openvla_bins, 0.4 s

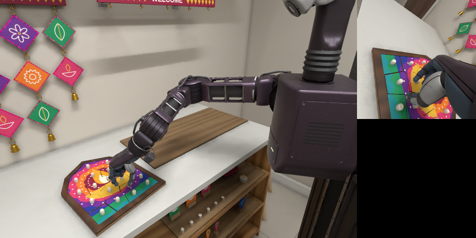R -167 191 633, -2 92 40, -100 0 -5, 15, tips 12 20 104, 13 58 105, 5 37 62, -8 34 55, -17 33 50. Base. Camera 1255, -3 -91 -40

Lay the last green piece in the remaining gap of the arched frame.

128 118 133 128 130 131 105 128 116 128 128 139 128 128 128 128 128 128 128 128 128 128 128 128 128
